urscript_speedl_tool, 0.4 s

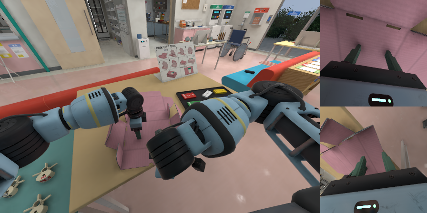R 12 391 175, -3 93 38, -7 38 -92, 46. L -109 458 333, 0 100 0, -13 0 99, 70. Base. Head -9 41. Camera 1253, 0 66 75, 100 0 0

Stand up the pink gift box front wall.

speedl(in_tool([-0.015, 0.059, 0.088, 0.13, -0.06, -0.44]), a=5) # right
rq_move(148) # right
speedl(in_tool([0.000, 0.000, 0.013, 0.00, 0.00, 0.00]), a=5) # left
rq_move(92) # left
set_base([0.000, 0.000, 0.000])
set_head([0.00, 0.00])
